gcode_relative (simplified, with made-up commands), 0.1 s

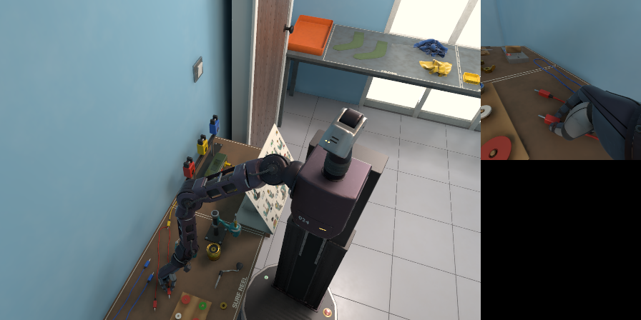R 400 -414 12, 39 30 -87, 61 -79 0, 2, tips 14 27 105, 14 45 105, 5 37 57, -8 33 51, -17 33 46. Base. Camera 723 84 1373, -58 -33 -74, -52 86 2

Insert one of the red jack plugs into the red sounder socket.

G91 G1 X4.1 Y-5.8 Z3.0 A0.1 B-0.5 C-1.5 S0.0
M100 (thumb) 1.0 0.1 -0.4
M100 (little) 0.1 0.0 -1.0
